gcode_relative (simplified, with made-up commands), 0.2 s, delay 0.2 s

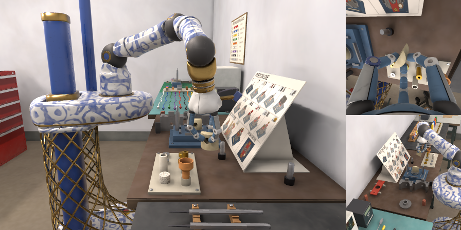R 314 -495 103, 18 18 -97, -67 -70 -25, 19, tips 0 -19 147, 13 9 146, -15 10 145. Base. Camera 58 -1147 337, 22 95 -24, 97 -23 -1

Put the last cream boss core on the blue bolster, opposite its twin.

G91 G1 X3.8 Y20.3 Z5.1 A-0.3 B-0.1 C15.5 S3.6
